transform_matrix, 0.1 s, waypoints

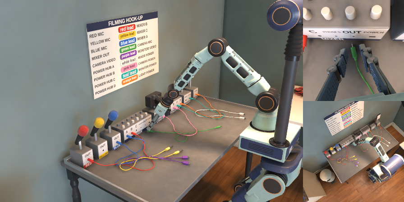R 655 154 45, 48 14 -86, 28 -96 0, 32. Base. Camera -370 1453 899, 57 -73 -39, -79 -61 -3
matrix: 0.827 0.284 0.485 0.655 0.246 -0.959 0.142 0.154 0.505 0.002 -0.863 0.045; gripper: 0.032
base: 0.000 0.000 0.000

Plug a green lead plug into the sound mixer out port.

matrix: 0.825 0.291 0.484 0.655 0.251 -0.957 0.146 0.154 0.506 0.002 -0.863 0.033
